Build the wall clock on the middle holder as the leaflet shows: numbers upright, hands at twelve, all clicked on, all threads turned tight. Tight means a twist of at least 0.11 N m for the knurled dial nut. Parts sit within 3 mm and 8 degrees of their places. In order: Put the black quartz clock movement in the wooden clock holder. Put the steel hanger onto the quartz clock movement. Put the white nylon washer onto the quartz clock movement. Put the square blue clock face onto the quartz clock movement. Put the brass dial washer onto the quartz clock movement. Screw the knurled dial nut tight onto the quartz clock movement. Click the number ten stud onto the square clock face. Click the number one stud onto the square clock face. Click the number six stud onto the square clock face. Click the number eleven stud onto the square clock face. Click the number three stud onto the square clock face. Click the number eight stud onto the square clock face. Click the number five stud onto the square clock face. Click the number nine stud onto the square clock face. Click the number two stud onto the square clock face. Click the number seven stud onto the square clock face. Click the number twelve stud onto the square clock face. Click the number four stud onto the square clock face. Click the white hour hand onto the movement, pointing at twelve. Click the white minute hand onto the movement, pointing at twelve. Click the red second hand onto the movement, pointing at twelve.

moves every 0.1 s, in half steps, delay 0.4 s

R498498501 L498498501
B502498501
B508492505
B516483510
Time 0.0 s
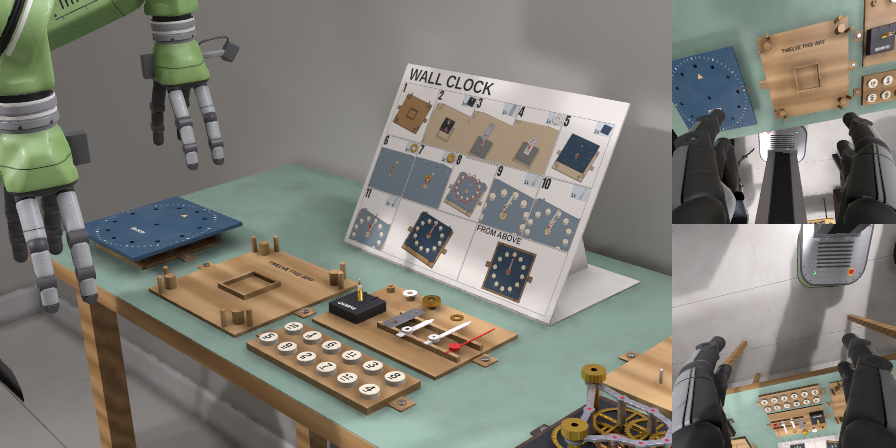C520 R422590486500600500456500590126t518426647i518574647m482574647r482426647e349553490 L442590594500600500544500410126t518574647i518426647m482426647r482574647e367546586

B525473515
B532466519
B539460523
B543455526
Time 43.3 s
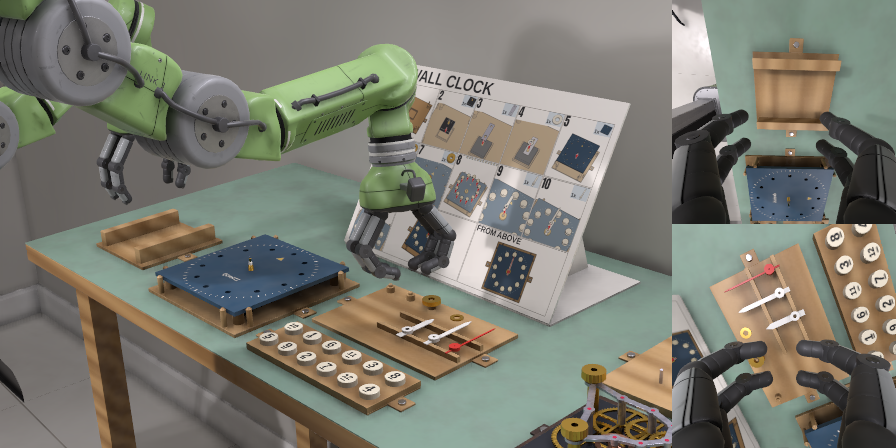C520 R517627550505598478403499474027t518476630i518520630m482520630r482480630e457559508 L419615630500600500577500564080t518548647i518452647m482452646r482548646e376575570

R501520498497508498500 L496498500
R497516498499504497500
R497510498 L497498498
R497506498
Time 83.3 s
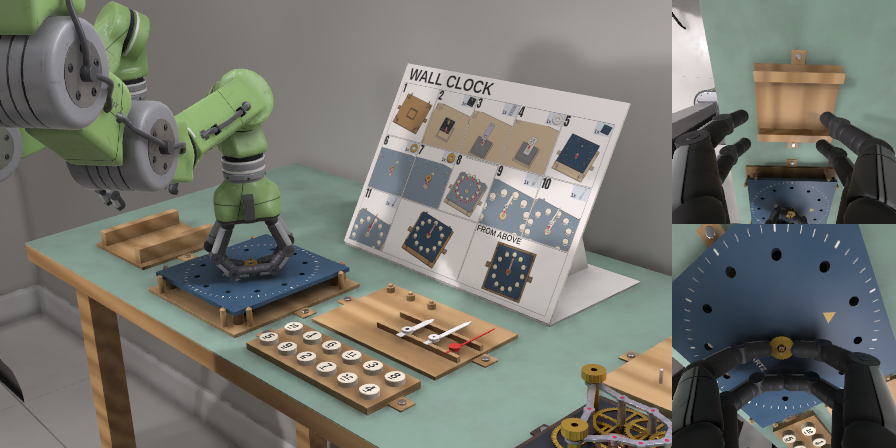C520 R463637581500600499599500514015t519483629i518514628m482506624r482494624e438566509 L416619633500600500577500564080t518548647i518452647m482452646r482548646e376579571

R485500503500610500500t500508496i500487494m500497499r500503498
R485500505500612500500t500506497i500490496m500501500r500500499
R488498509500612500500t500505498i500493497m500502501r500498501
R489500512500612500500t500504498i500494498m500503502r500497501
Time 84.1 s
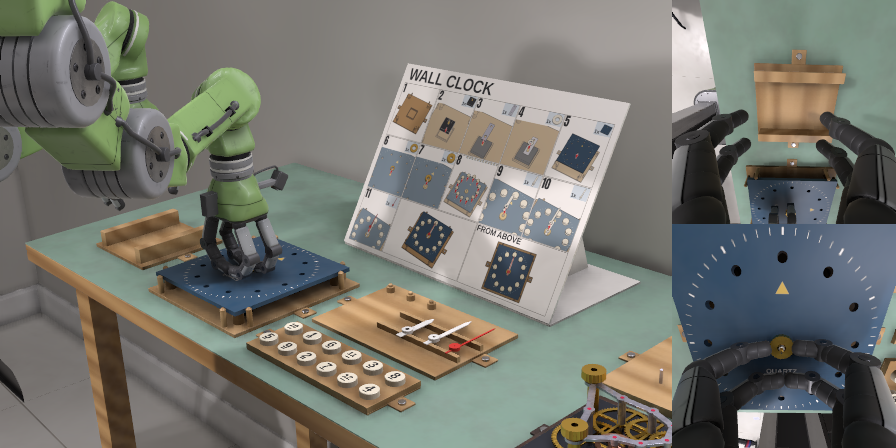C520 R458636583500600500559500419018t518481631i518515631m482507627r482493628e437568509 L416619633500600500577500564080t518548647i518452647m482452646r482548646e376579571

R508500514500612500500
R511500513500612500500t500505497i500494497m500499499r500501499
R513500510501612498500t500506497i500492496m500497498r500503498
R517500507501612498500i500490496m500496498r500504498
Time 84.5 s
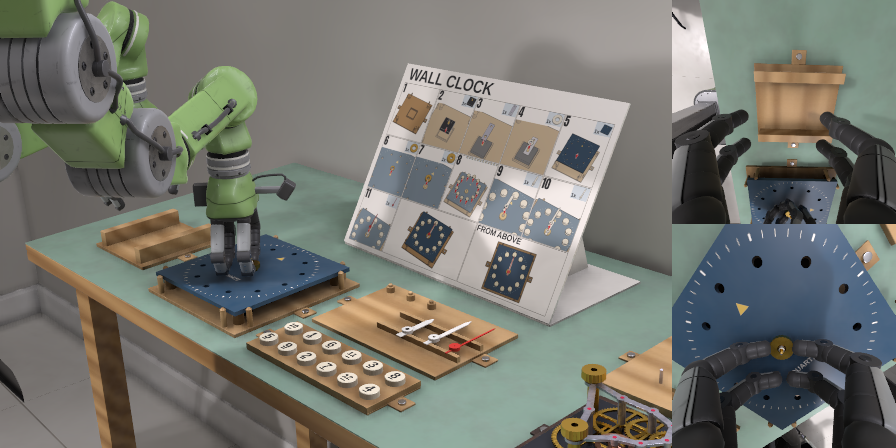C520 R457636587500600500484500401019t518481631i518516631m482510629r482489629e437569512 L416619633500600500577500564080t518548647i518452647m482452646r482548646e376579571

R518500505502612501500t500507497i500489495m500495498r500505498
R520500502502614501500i500488495r500504498
R520500498500612500500t500506497i500489495m500498499r500502499
R520500493500612500500t500505498i500491496m500501500r500499500
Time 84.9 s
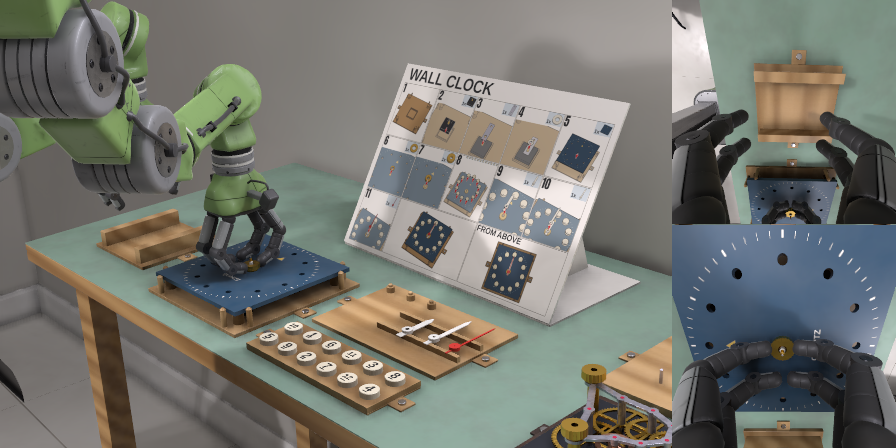C520 R459636590501600500419500442018t518482631i518516631m482510628r482490628e438569515 L416619633500600500577500564080t518548647i518452647m482452646r482548646e376579571

R519500490500612500500t500503498i500492497m500502501r500498501
R517500487500612500500t500503499i500493498m500503502r500497502
R514500483500612500500t500502499i500494498m500503502r500497502
R514500480500612500500m500503501
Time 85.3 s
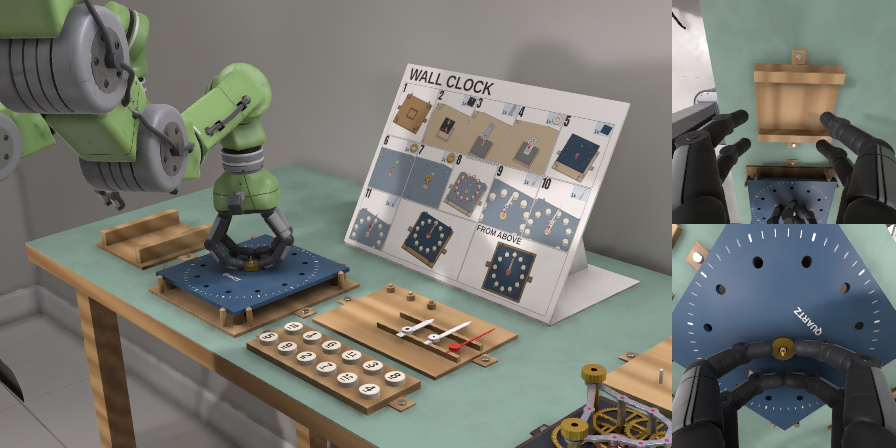C520 R463636590500600500404500527018t518482631i518516631m482507627r482493627e440569517 L416619633500600500577500564080t518548647i518452647m482452646r482548646e376579571

R510500478500612500500t500502499r500498501
R506500478500612500500i500494498m500502501
R501500478500612500500
R499502477500612500500t500503498i500492496m500499499r500501499
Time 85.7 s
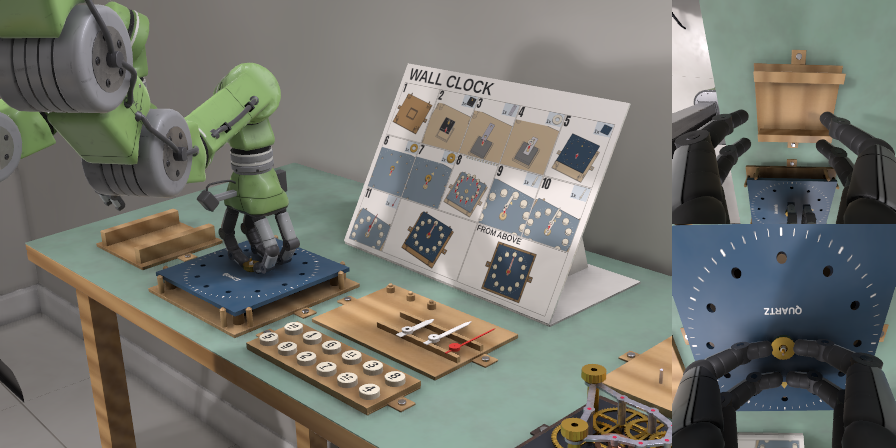C520 R465636589500600500444500583019t518482631i518517632m482510629r482490629e441570516 L416619633500600500577500564080t518548647i518452647m482452646r482548646e376579571

R496500479500612500500t500504497i500491495m500497498r500503498
R494500483500588500500t500505498i500490495m500496498
R495500488500546500500t500507497i500488494m500495497r500505497
Rt500508496i500487493m500494497r500505497
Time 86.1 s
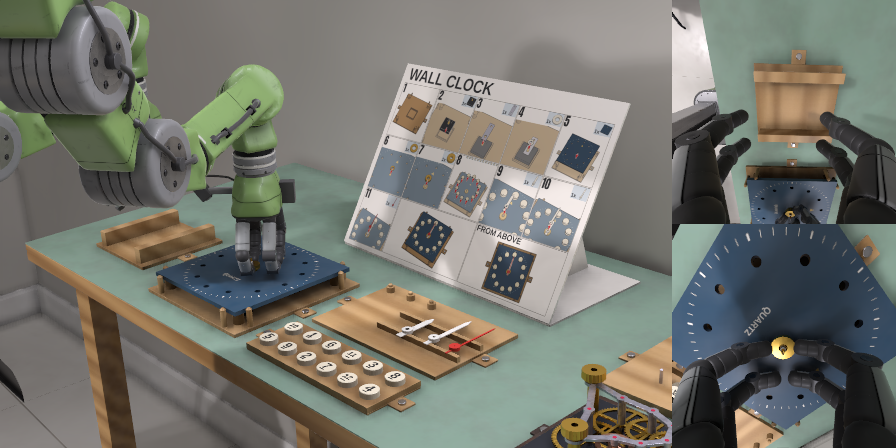C520 R466636585500600500519500598019t518482631i518517632m482512630r482489630e441572513 L416619633500600500577500564080t518548647i518452647m482452646r482548646e376579571

Ri500487494m500496498r500504498
Rt500506497i500488495m500499500r500501500
Rt500503499i500494498
Rt500499500i500499500m500501500r500499500
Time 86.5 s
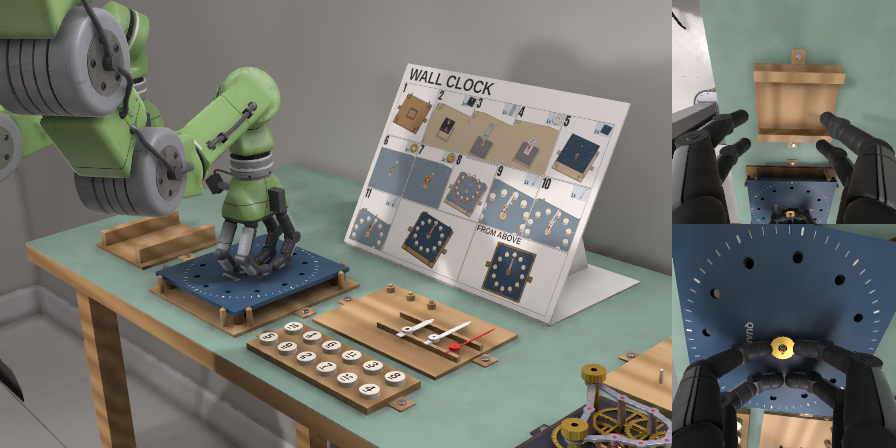C520 R465636583500600500564500577018t518482631i518516631m482507627r482493627e440573510 L416619633500600500577500564080t518548647i518452647m482452646r482548646e376579571

Ri500501500
Rt500498500i500501500m500502500r500498500
Rt500498500i500502500m500503500r500498500
Rt500497500i500502499m500503500r500497500
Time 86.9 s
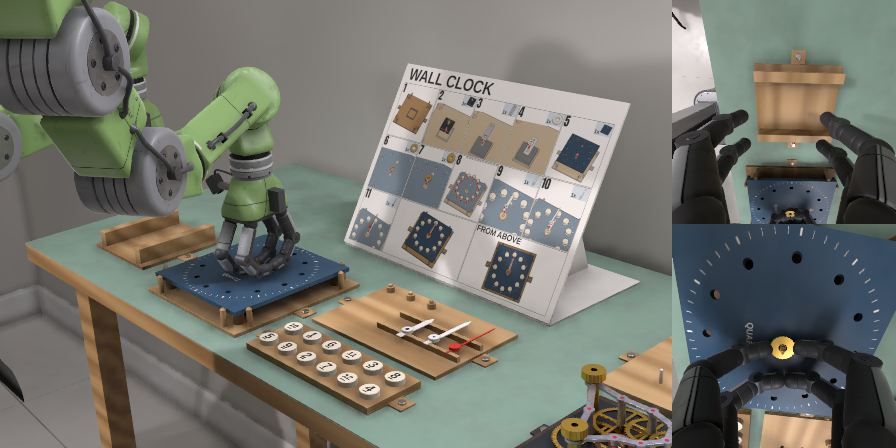C520 R465636583500600500564500577020t518481631i518517631m482507627r482493627e440573510 L416619633500600500577500564080t518548647i518452647m482452646r482548646e376579571

Rt500492500i500508499m500513502r500487502
Ri500509499m500513502r500487502
Rt501493500i500505500m500511503r500488503
Ri500501500m500506502
Ri500498500m500503501
Rt500501500
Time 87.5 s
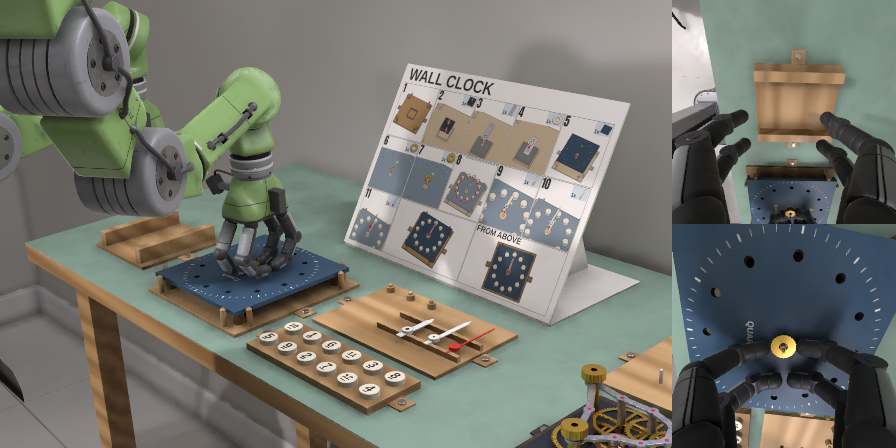C520 R465636583500600500564500577026t518478631i518520631m482512628r482488628e440573510 L416619633500600500577500564080t518548647i518452647m482452646r482548646e376579571

Rt500502500r500499500
Rt500503500
Rt500503500
Rt500503500
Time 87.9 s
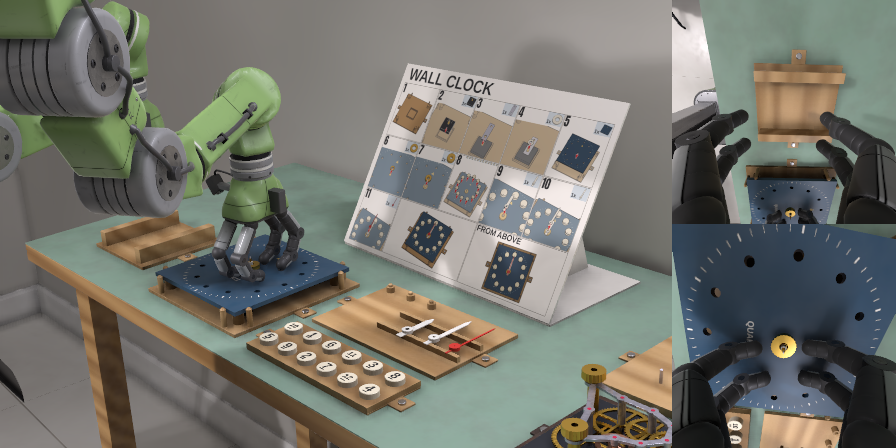C520 R465636583500600500564500577038t519471631i518525630m482523630r482477630e440573510 L416619633500600500577500564080t518548647i518452647m482452646r482548646e376579571

R502498501500476500500
R505498507500434500500
R506498513500402500500
R504500514500390500500
R501500514500388500500
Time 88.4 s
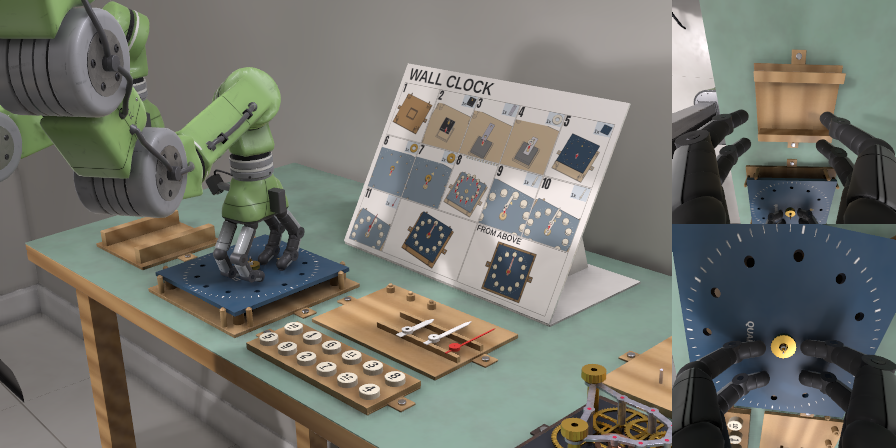C520 R465636583500600500563500578033t519475631i518524630m482523630r482476630e440573510 L416619633500600500577500564080t518548647i518452647m482452646r482548646e376579571

R497498514500388500500
R493498512500388500500
R491498511500390500500
R489498512502388501500
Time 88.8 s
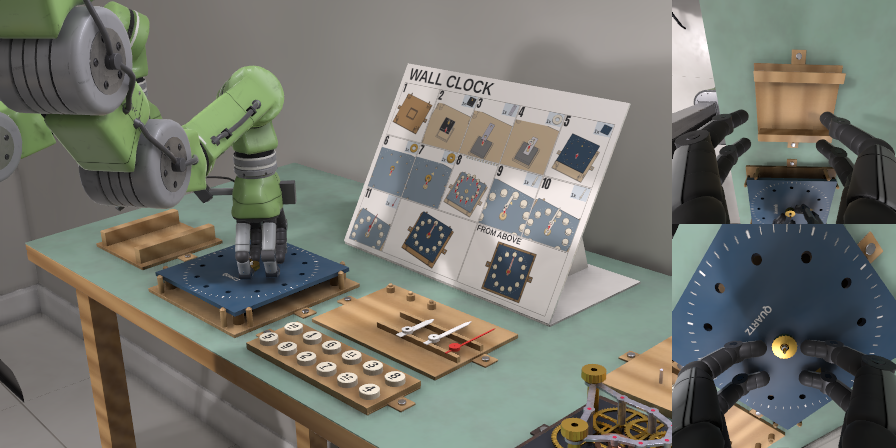C520 R466637586500600500500500600032t519476631i518524630m482523630r482476630e441572513 L416619633500600500577500564080t518548647i518452647m482452646r482548646e376579571

R486498508500388500500
R484498504500388500500
R483500502500388500500
R483500497500388500500
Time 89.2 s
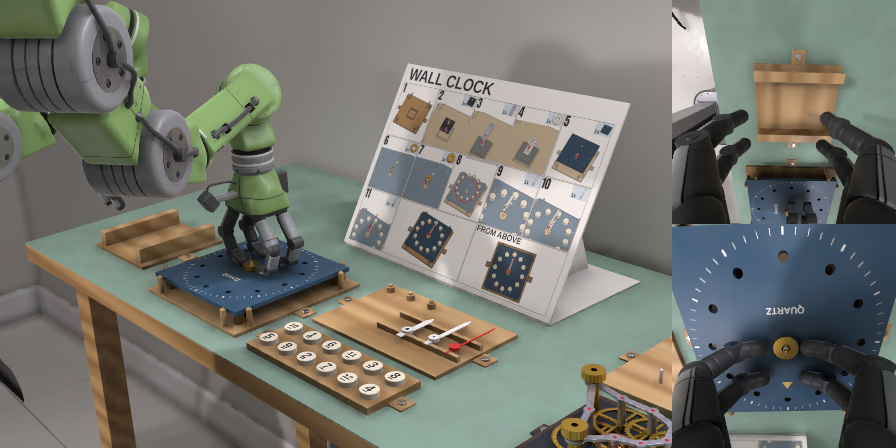C520 R465636589500600499429500571032t519476631i518524630m482523630r482476630e441570516 L416619633500600500577500564080t518548647i518452647m482452646r482548646e376579571

R482498495500388500500
R483498490500388500500
R484498488502388501500
R487498486502388501500
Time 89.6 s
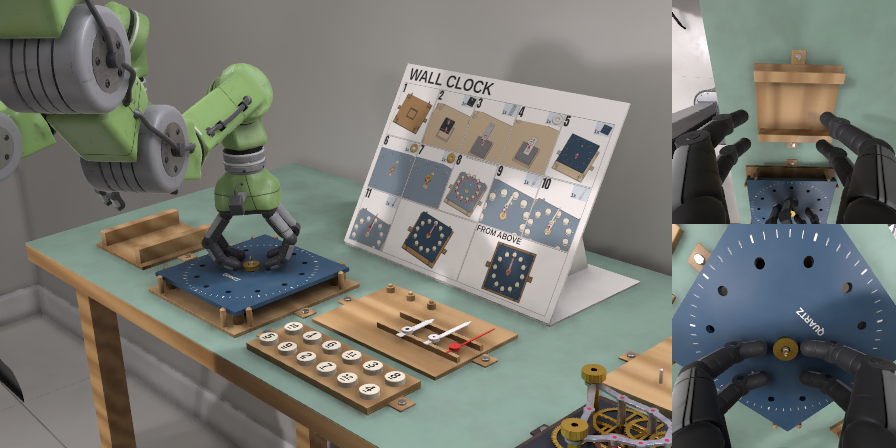C520 R462637590500600500400500499032t519476631i518524630m482523630r482476630e440569517 L416619633500600500577500564080t518548647i518452647m482452646r482548646e376579571

R491500483500388500500
R494500483500388500500
R495500481500390500500
R499498481500388500500
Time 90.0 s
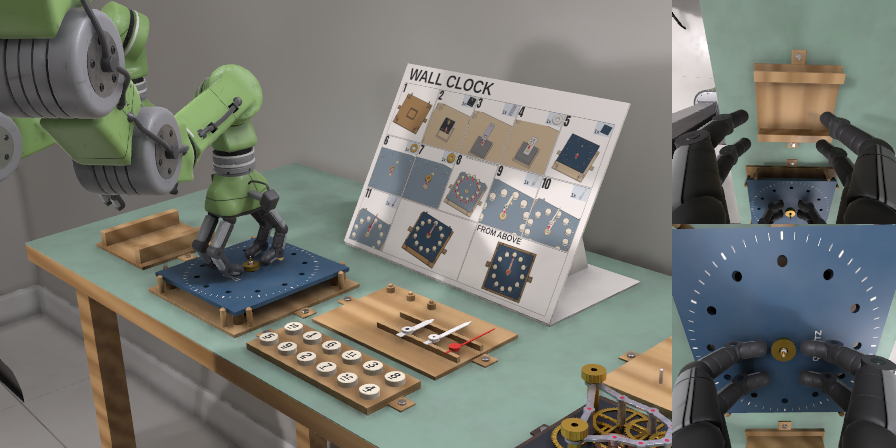C520 R458636589500600500438500421032t519476631i518524630m482523630r482476630e438569514 L416619633500600500577500564080t518548647i518452647m482452646r482548646e376579571

R504498481500388500500
R505498482500388500500
R508500482500388500500
R512498486500388500500
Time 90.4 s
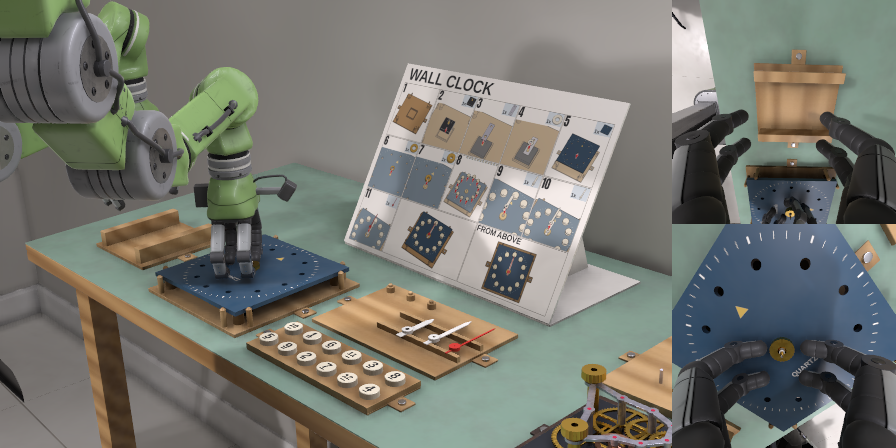C520 R457636586500600500502500400032t519476631i518524630m482523630r482476630e437569511 L416619633500600500577500564080t518548647i518452647m482452646r482548646e376579571

R514500487500388500500
R515498490500388500500
R516500493500388500500
R514498499500412500500
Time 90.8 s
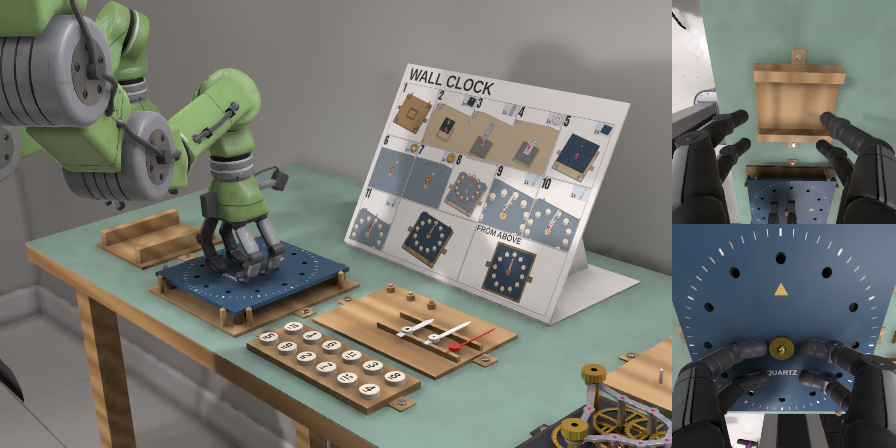C520 R459636582500600500573500432032t519476631i518524630m482523630r482476630e437569509 L416619633500600500577500564080t518548647i518452647m482452646r482548646e376579571

R507500499500454500500
R501498498
hold
hold
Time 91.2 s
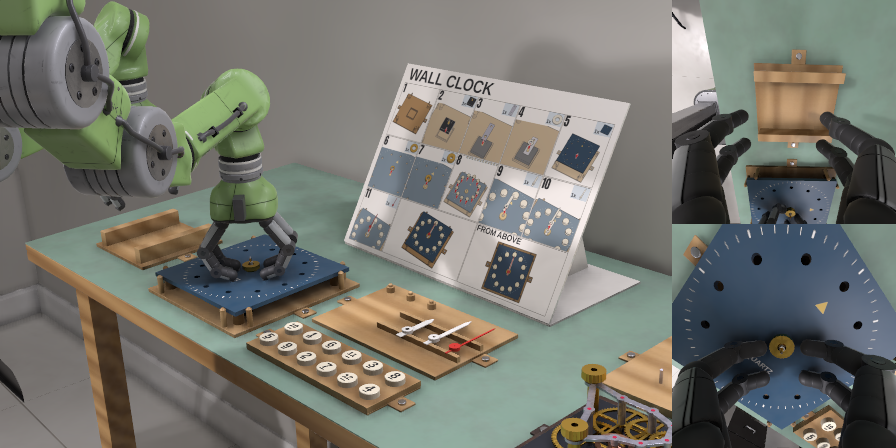C520 R462636581500600500600500503032t519476631i518524630m482523630r482476630e438567508 L416619633500600500577500564080t518548647i518452647m482452646r482548646e376579571

Rt500505500i500495500m500495500r500505500
Rt500510500i500490500r500510500
Ri500493500r500505500
Rt500497500i500495500m500495500r500505500
Ri500500499m500495500r500503500
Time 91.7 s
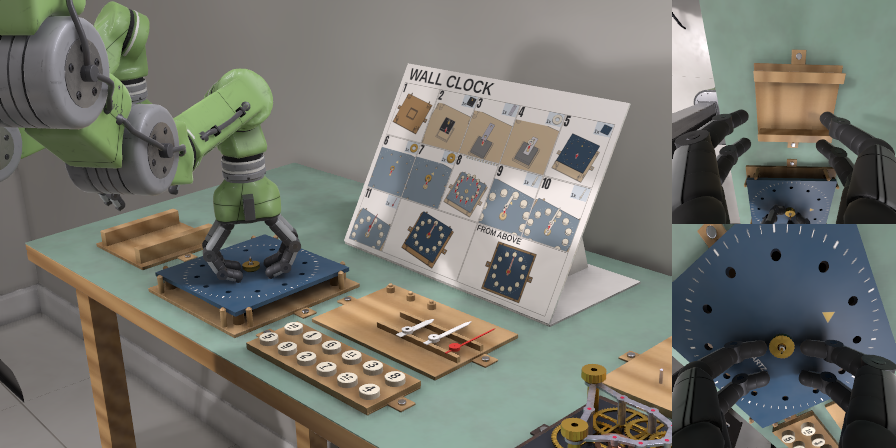C520 R463636581500600500599500515032t519476631i518524630m482523630r482476630e438567508 L416619633500600500577500564080t518548647i518452647m482452646r482548646e376579571

Rt500497499i500499499m500498500r500501500
Rt500511494i500484491m500487492r500514491
Rt500523487i500470480m500474481r500527480
Rt500527481i500464469m500467471r500533470
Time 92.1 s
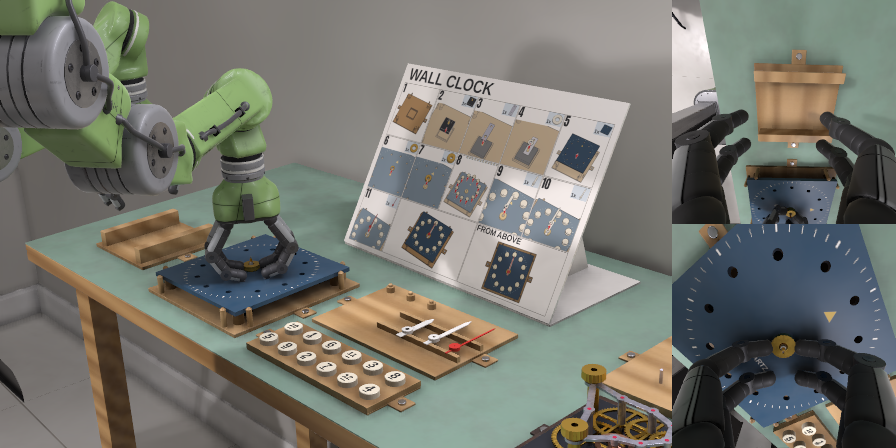C520 R462636581500600500599500514021t519480631i518518631m482518630r482483630e438567508 L416619633500600500577500564080t518548647i518452647m482452646r482548646e376579571

Rt499525483i500466472m500476482r500524482
Rt499524485i500467475m500477484r500523484
Rt500522486i500469478m500479486r500521486
R497498498500522500500t499518487i500472482m500483488r500517488
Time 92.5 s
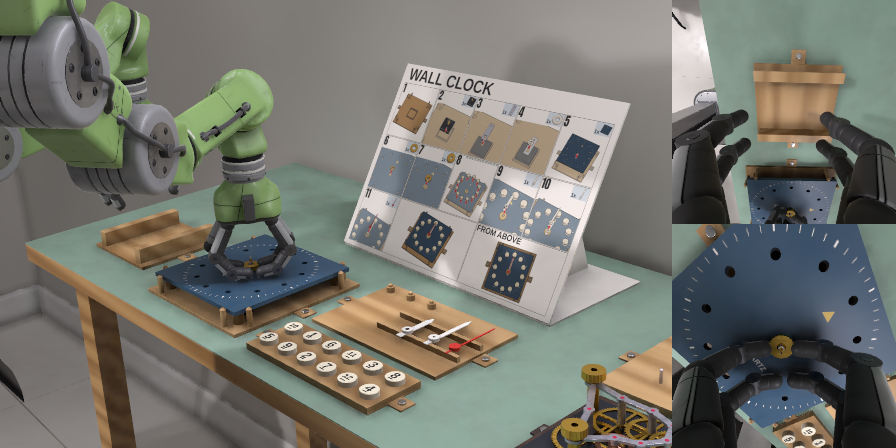C520 R463637581500600500599500514017t519482629i518515629m482507624r482495624e438567508 L416619633500600500577500564080t518548647i518452647m482452646r482548646e376579571

R491500500500566500500t499515490i500476486m500487492r500512492
R486500501500598500500t499511493i500481490m500492495r500508495
R485500503501610498500t500507496i500487494m500498499r500502499
R484498507500612500500t499505497i500491497m500502501r500498501
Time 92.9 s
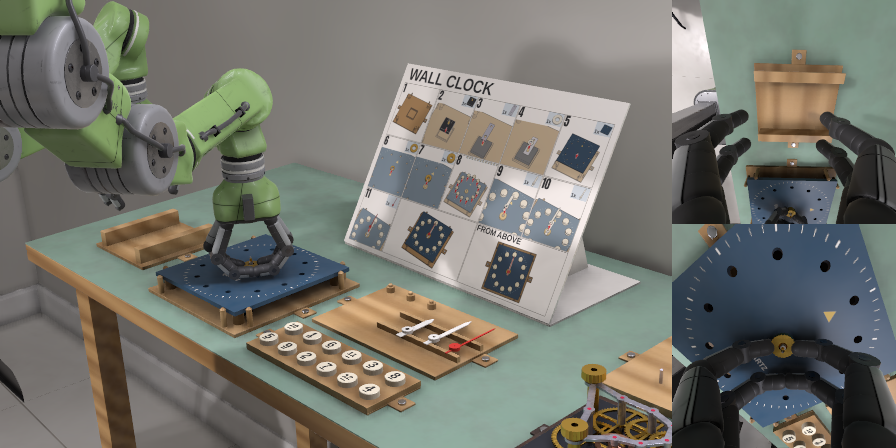C520 R462636581500600500599500514015t520484631i518515630m482506626r482495626e438567508 L416619633500600500577500564080t518548647i518452647m482452646r482548646e376579571

R488500509500612500500t500505498i500493498m500503502r500497502
R490500513500612500500t500504498i500495498m500504502r500496502
R494500515500612500500i500495498m500504501r500496502
R497500514500614500500t500503498i500496498m500504501
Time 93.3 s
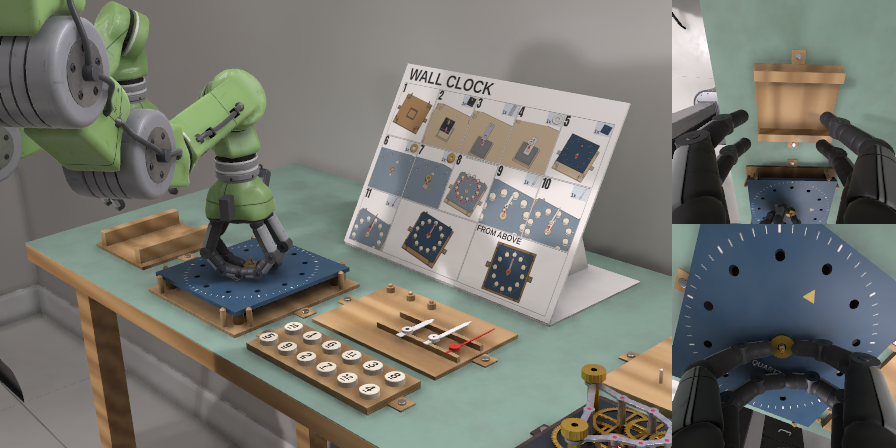C520 R460636582500600500591500457017t518482631i518515630m482507627r482495626e437568508 L416619633500600500577500564080t518548647i518452647m482452646r482548646e376579571

R500500516500612500500t500503499r500497501
R504500514500596500500t500505498i500493497m500499500r500501500
R505500507502568501500t500507497i500490495m500495498r500505498
R505500503502546501500t500510495i500485492m500490495r500509495
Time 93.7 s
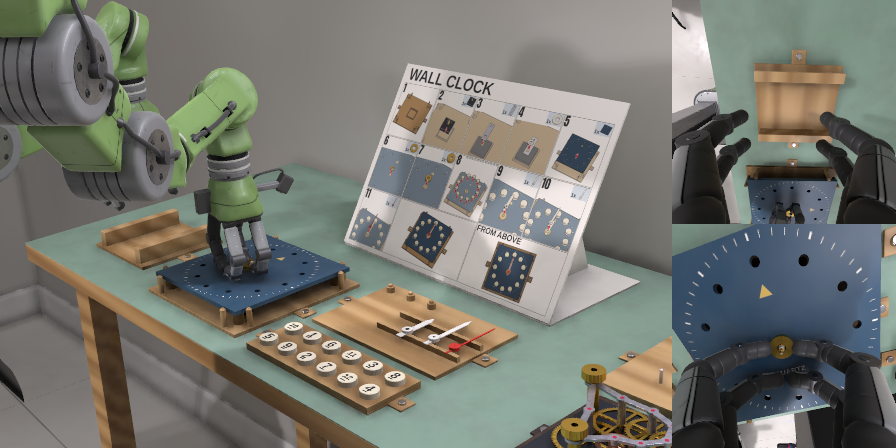C520 R457636584500600500533500406018t518481631i518515631m482510629r482491628e437569510 L416619633500600500577500564080t518548647i518452647m482452646r482548646e376579571

R505500503500538500500i500484492r500508495
R505500503500538500500i500486493m500496497r500504497
R506500501500538500500t500507496i500489495m500499499r500501499
R508498502500552500500t500505497i500491496m500501500r500499500
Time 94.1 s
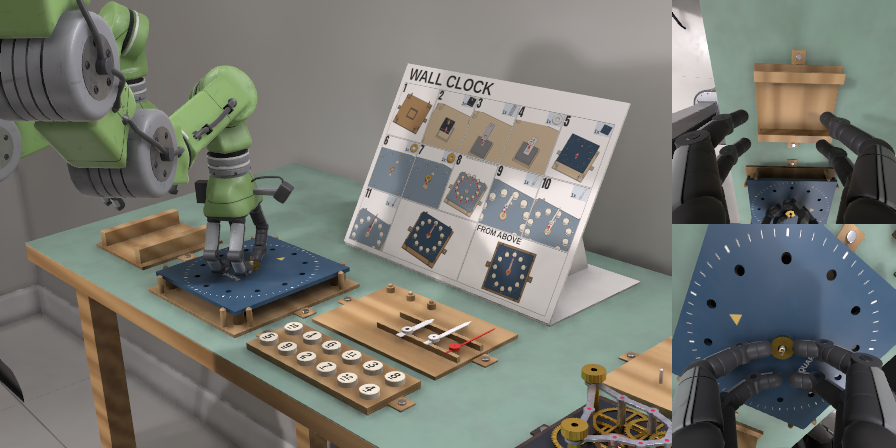C520 R457636587500600500468500405018t518482631i518516631m482511629r482491629e438569513 L416619633500600500577500564080t518548647i518452647m482452646r482548646e376579571

R511500504500580500500t500504498i500492497m500502501r500498501
R515500506500602500500i500493498m500503502r500497502
R519500504500612500500m500503502
R521500500500612500500m500502501
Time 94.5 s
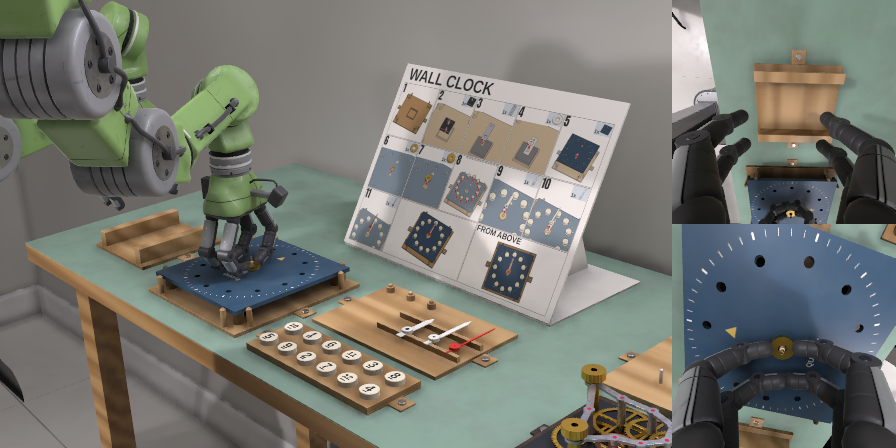C520 R458636589500600500443500418017t518482631i518516630m482507626r482494626e438569514 L416619633500600500577500564080t518548647i518452647m482452646r482548646e376579571

R521500496500612500500t500504498
R520500493500612500500
R518500489500612500500
R517500487501612498500i499491495m500499499r500501499
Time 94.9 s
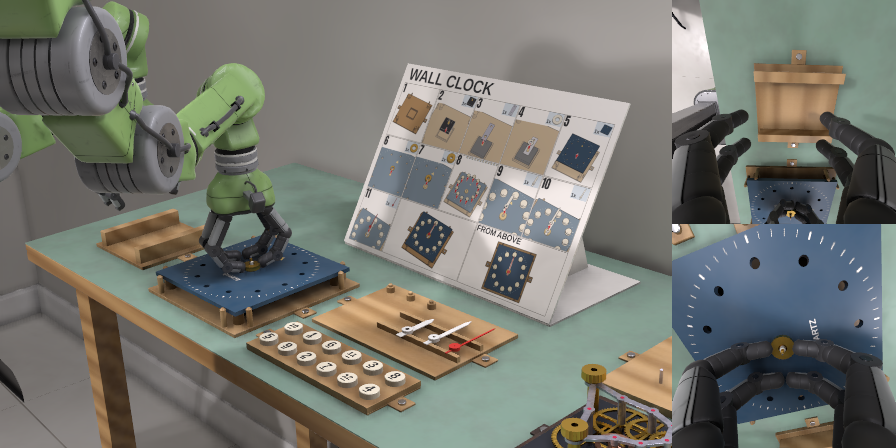C520 R460636590500600500405500469018t518482631i518516631m482510628r482492628e439569516 L416619633500600500577500564080t518548647i518452647m482452646r482548646e376579571

R514500483501612498500t501505498i499489495m500498499r500502499
R512500479500612500500i499489495m500497499
R510500478500612500500t500506497i499488494m500497498r500503498
R506500478500612500500t500506497i499488494m500498499r500502499
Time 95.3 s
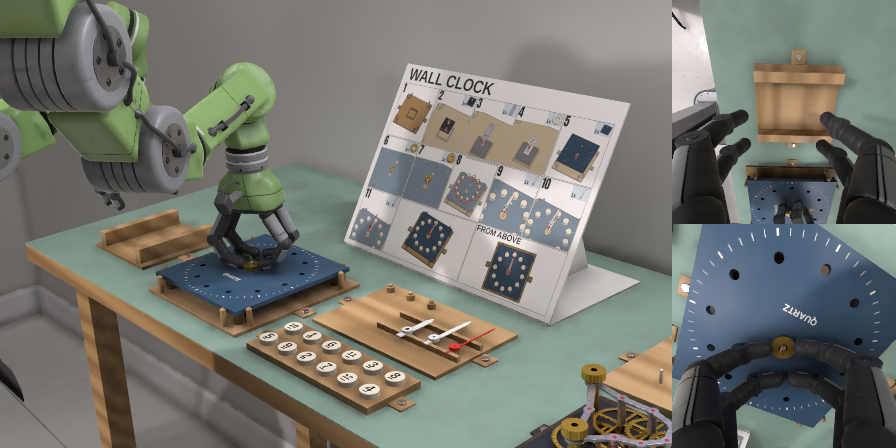C520 R464636590500600499416500554018t518482631i518517631m482511628r482491628e441570516 L416619633500600500577500564080t518548647i518452647m482452646r482548646e376579571

R501500478500612500500t500505497i499490495m500499500r500501500
R498500476500612500500t500504498i499491496m500501501r500499501
R494500478500612500500i499491496m500502501r500498501
R494500483500588500500t500503498i499493497m500503501r500497501
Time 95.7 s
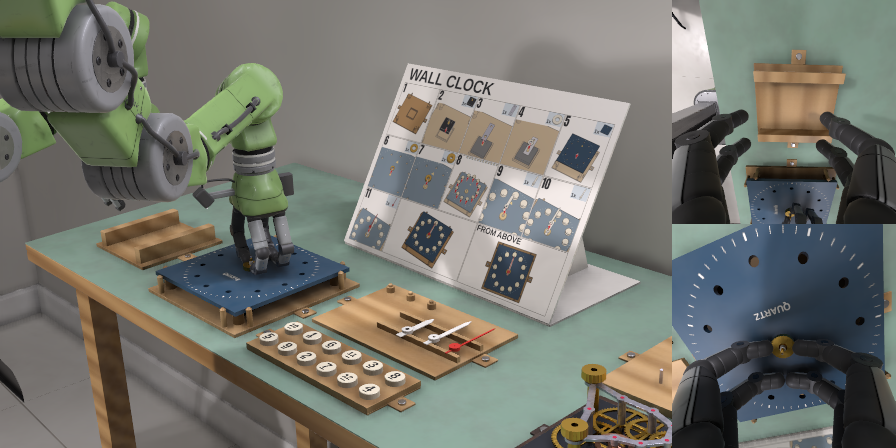C520 R466636588500600500470500595018t519482631i518516631m482508627r482493627e441571515 L416619633500600500577500564080t518548647i518452647m482452646r482548646e376579571

R496500491500546500500i499494497m500503501r500497501
R499500495i499494497m500503501
Rt500504498i499491496m500499500r500501500
Rt500507497i499488494m500496498r500504498
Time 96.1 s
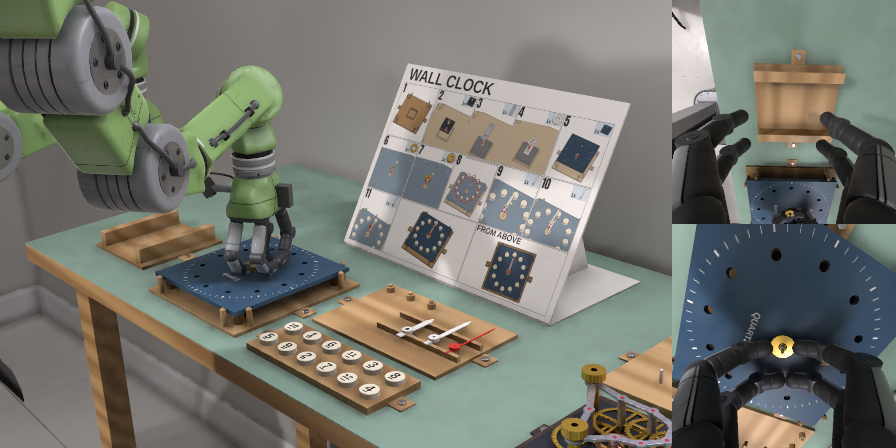C520 R466636584500600499555500584018t518482631i518516631m482509628r482493628e440573511 L416619633500600500577500564080t518548647i518452647m482452646r482548646e376579571

Rt500503499i499494498m500498499r500502499
Rt500499500i500500501m500501500r500499500
Ri500501500m500504501r500496501
Rt500498500i500502500m500504501r500496501
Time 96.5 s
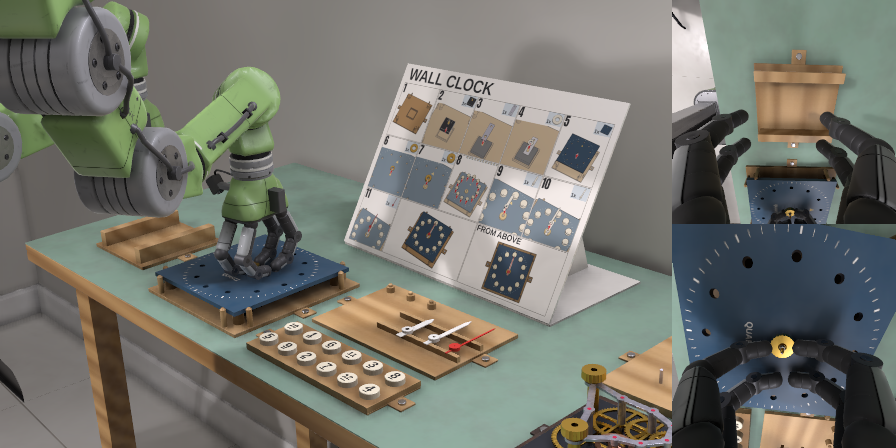C520 R465636583500600499564500577018t519482631i518516631m482512628r482490628e440573510 L416619633500600500577500564080t518548647i518452647m482452646r482548646e376579571

Rt500498500i500502500m500504501r500496501
Rt500497500i500503500m500504501r500496501
Rt500493499i500508499m500509501r500489501
Rt500495500i500509500m500509502r500489502
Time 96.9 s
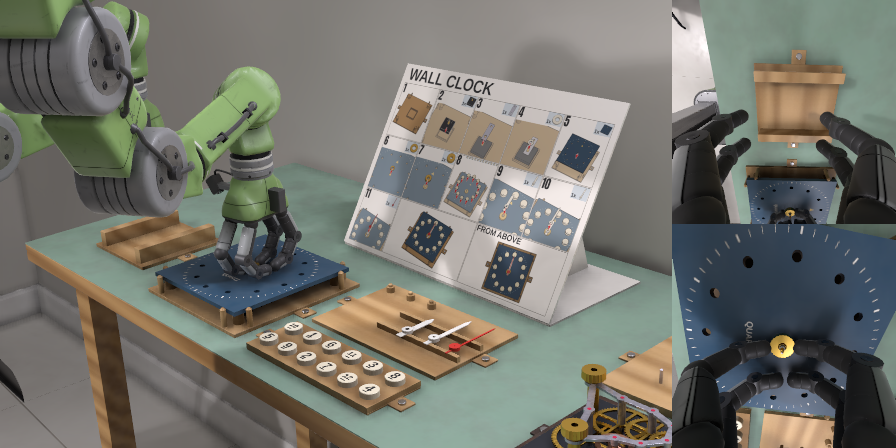C520 R465636583500600499564500577021t519480631i518518631m482512628r482490628e440573510 L416619633500600500577500564080t518548647i518452647m482452646r482548646e376579571

Rt500497500i500508500
Rt500501500i500503500m500504501r500495501
Rt500502500
Ri500499500m500502500
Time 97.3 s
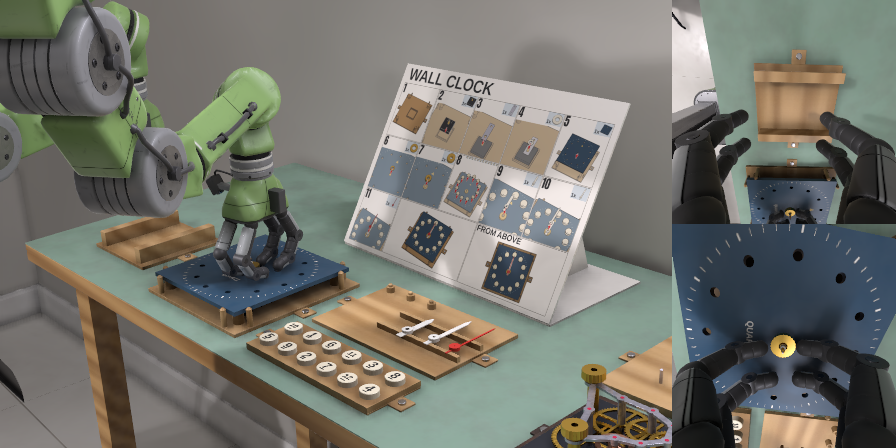C520 R465636583500600499564501577030t519475631i518522631m482518629r482483629e440573510 L416619633500600500577500564080t518548647i518452647m482452646r482548646e376579571

hold
Ri500498500
R502498501502478501500
R506498506502436501500
R507498511500402500500i500499500
R503498515500388500500
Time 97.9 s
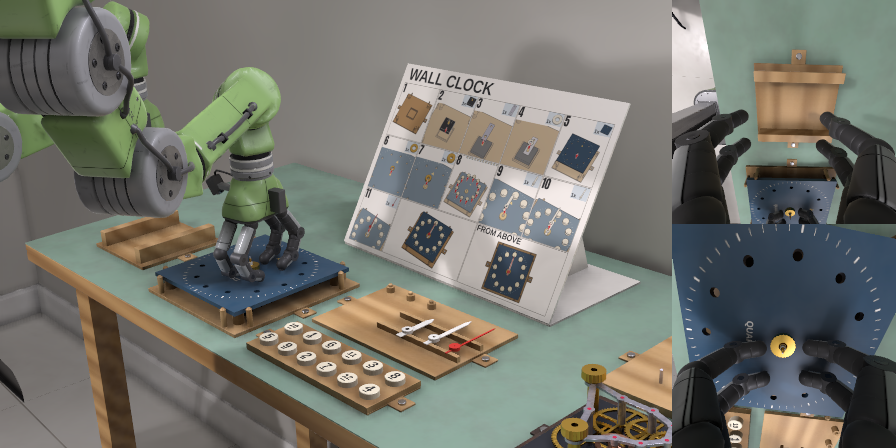C520 R465636583500600499564501577034t519476631i518526630m482524630r482477630e440573510 L416619633500600500577500564080t518548647i518452647m482452646r482548646e376579571

R500498516500388500500
R497500514500388500500
R494498515501388498500
R490498513502388501500
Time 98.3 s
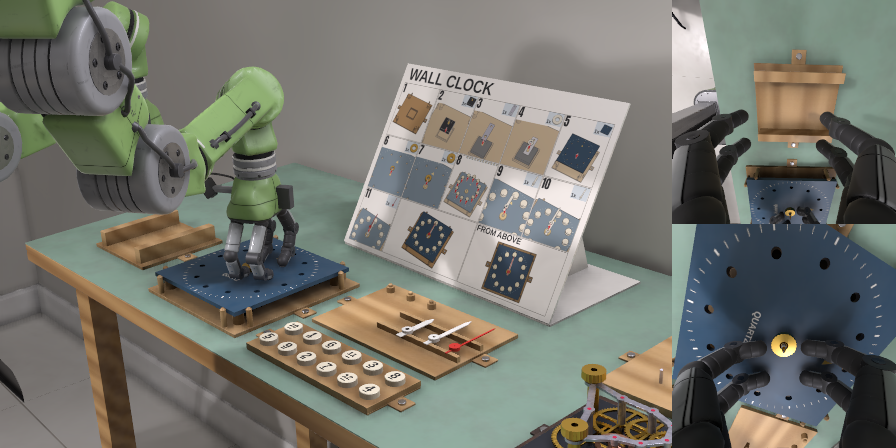C520 R466636584500600500530500595032t519476631i518525630m482524630r482476630e440573512 L416619633500600500577500564080t518548647i518452647m482452646r482548646e376579571

R488498509500388500500
R486498508500388500500
R485498505500388500500
R483498502500388500500
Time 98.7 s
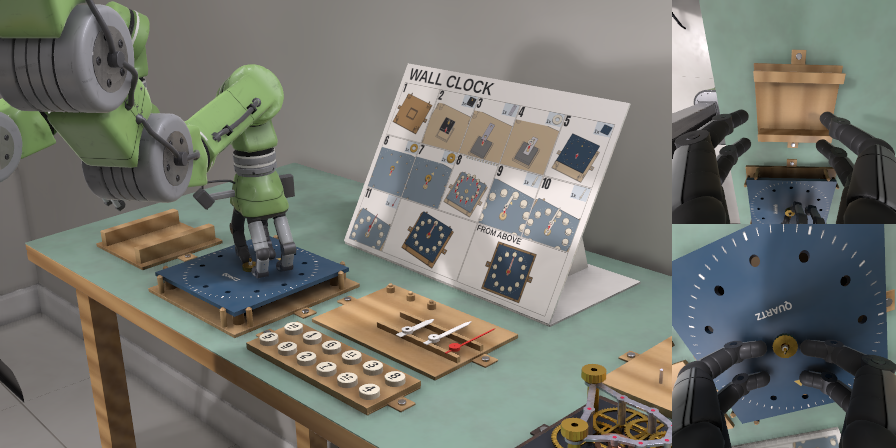C520 R466637588500600499453501588032t519476631i518524630m482524630r482476630e441571515 L416619633500600500577500564080t518548647i518452647m482452646r482548646e376579571

R481500496500388500500
R482500495502390501500
R484498491502390501500
R485498489500388500500
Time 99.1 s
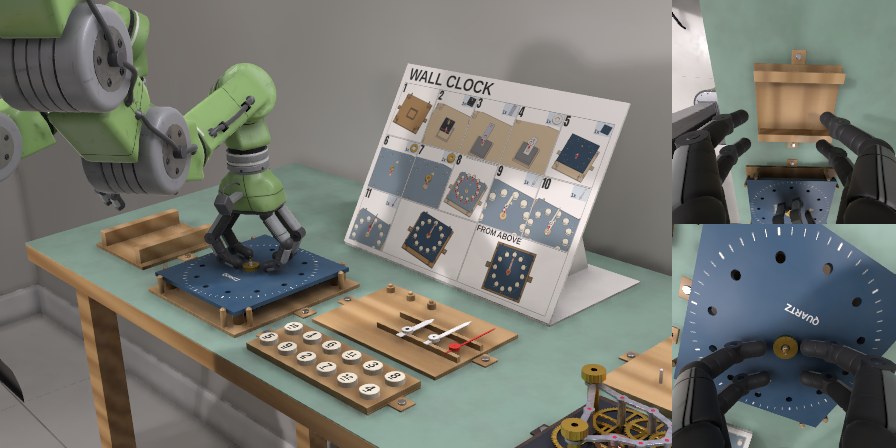C520 R463636590500600500404500529032t519476631i518524630m482524630r482476630e440569517 L416619633500600500577500564080t518548647i518452647m482452646r482548646e376579571

R487498486500386500500
R488500484500388500500
R492500482500388500500
R495498481500388500500
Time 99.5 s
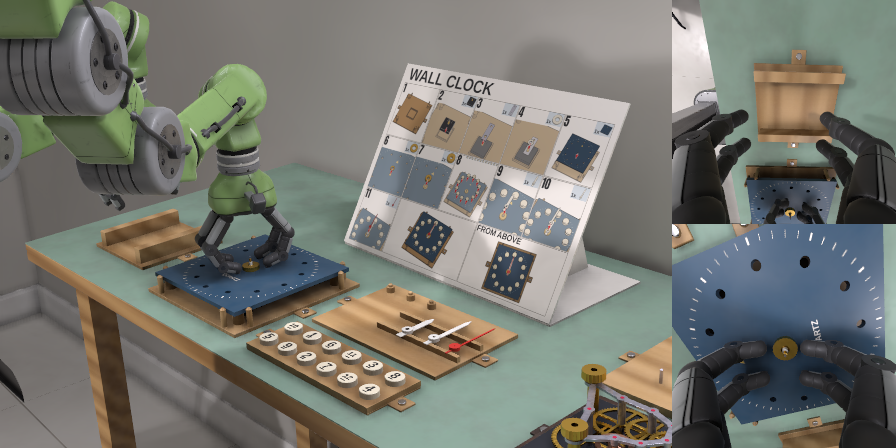C520 R460636590500600500412500452032t519476631i518524630m482524630r482476630e439569515 L416619633500600500577500564080t518548647i518452647m482452646r482548646e376579571

R500498479500388500500
R502498480500388500500
R506500481500388500500e500490488 Le502502501
R509500484500388500500
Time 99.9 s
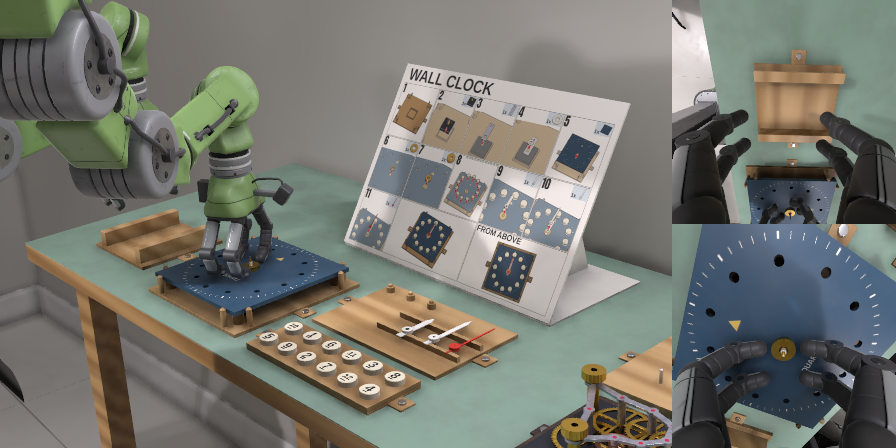C520 R457636587500600500482500402032t519476631i518524630m482524630r482476630e437569512 L416619633500600500577500564080t518548647i518452647m482452646r482548646e376579571

R512500486500388500500
R514498487500390500500
R515498490500388500500
R516498496500388500500
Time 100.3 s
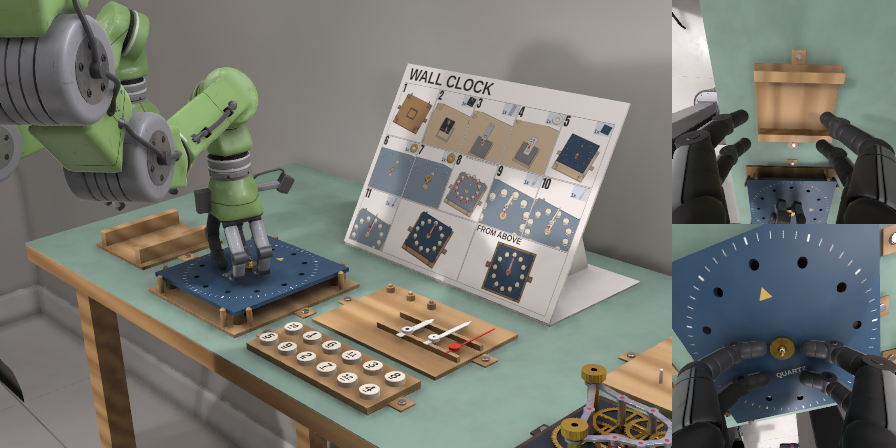C520 R458636584500600500550500413032t519476631i518524630m482524630r482476630e437569509 L416619633500600500577500564080t518548647i518452647m482452646r482548646e376579571

R514498496500412500500
R506500497500454500500
hold
hold
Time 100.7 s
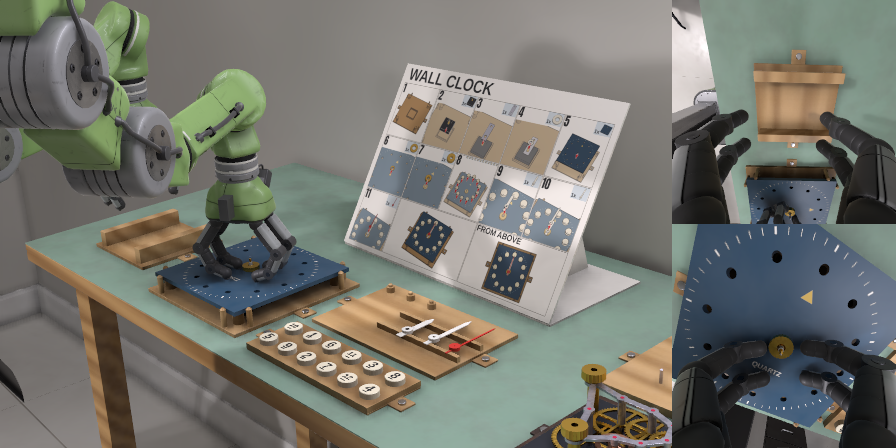C520 R461636581500600500597500474032t519476631i518524630m482524630r482476630e438567508 L416619633500600500577500564080t518548647i518452647m482452646r482548646e376580571

hold
Rt500505500i500495500m500496500r500505500
hold
Rm500496500
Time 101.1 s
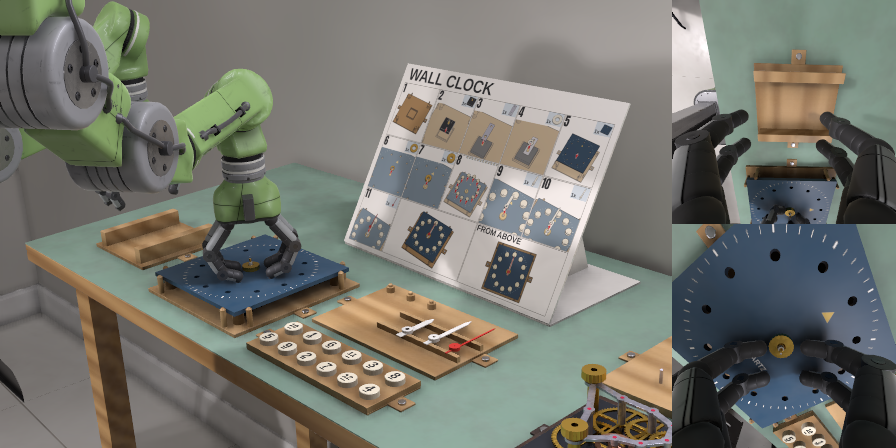C520 R463637581500600500599500514032t519476631i518524630m482524630r482476630e438566508 L416619633500600500577500564080t518548647i518452647m482452646r482548646e376580571

Rt500503500i500495500m500496500r500505500
Rt500497500i500495501m500496501r500505501
Rm500496501
Ri500501500m500495500r500505500
Ri500501500m500495500r500506500
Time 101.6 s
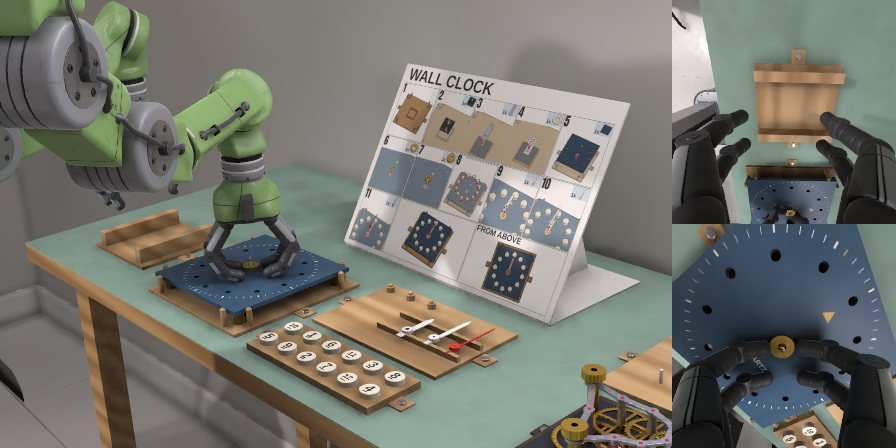C520 R462636581500600500599500514024t519480631i518520630m482521630r482481630e438566508 L416619633500600500577500564080t518548647i518452647m482452646r482548646e376580571

Rm500495500r500506500
Rm500495500r500505500
Rm500495500r500506500
Rm500495500r500505500
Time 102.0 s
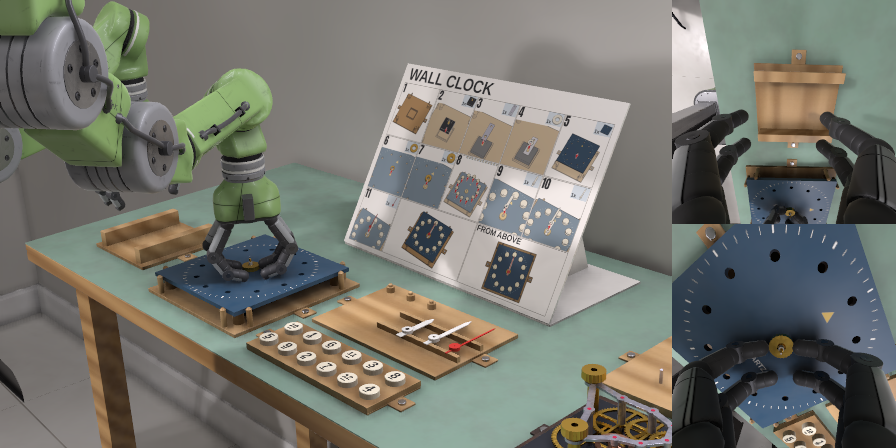C520 R463636581500600500599500514023t519477631i518517631m482516631r482486631e438566508 L416619633500600500577500564080t518548647i518452647m482452646r482548646e376580571

Rm500495500
Rt500503500i500499500m500497500r500501500
Rt500515494i500483491m500485490r500515489
Rt500524486i500470478m500473476r500528475
